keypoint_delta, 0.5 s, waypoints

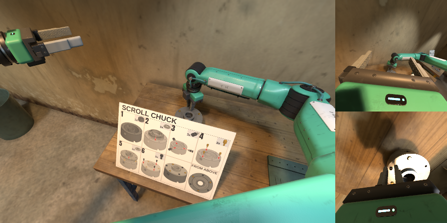R 118 607 545, -1 100 -2, 44 -1 -90, 19. L -247 182 405, 80 7 60, 60 -14 -79, 110. Base. Camera 690, 0 76 64, 100 0 0

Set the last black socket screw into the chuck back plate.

R506476496500500500501500500 L500500500500500500500500500 B500500500
